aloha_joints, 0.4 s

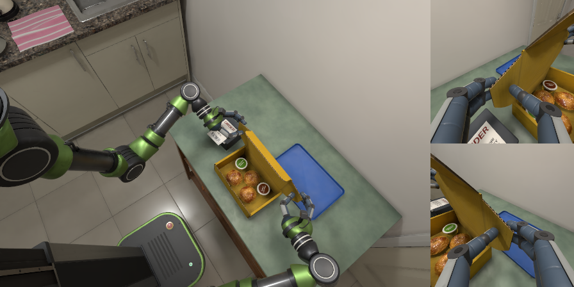R joints 16 14 94 70 -105 21, 639 -165 1047, 71 59 -38, 68 -72 16, 13, tips 0 -15 146, 12 14 147, -12 16 147. L joints 16 14 94 70 -105 21, 639 163 1047, 71 -59 -38, -68 -72 -16, 20, tips 0 20 145, 12 -18 147, -12 -16 147. Torso joints 688. Base. Camera 308 -145 1830, 24 35 -90, 84 -55 1
[0.274, 0.237, 1.644, 1.224, -1.827, 0.360, 0.16, 0.000, 0.020, 0.145, 0.012, -0.018, 0.147, -0.012, -0.016, 0.147, 0.277, 0.239, 1.645, 1.221, -1.830, 0.361, 0.10, 0.000, -0.015, 0.146, 0.012, 0.014, 0.147, -0.012, 0.016, 0.147, 0.688, 0.000, 0.000, 0.000]

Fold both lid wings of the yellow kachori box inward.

[0.274, 0.222, 1.665, 1.224, -1.822, 0.370, 0.07, 0.000, 0.014, 0.145, 0.012, -0.010, 0.147, -0.012, -0.014, 0.147, 0.276, 0.222, 1.668, 1.220, -1.825, 0.371, 0.04, 0.000, -0.013, 0.145, 0.012, 0.005, 0.147, -0.012, 0.013, 0.147, 0.688, 0.000, 0.000, 0.000]
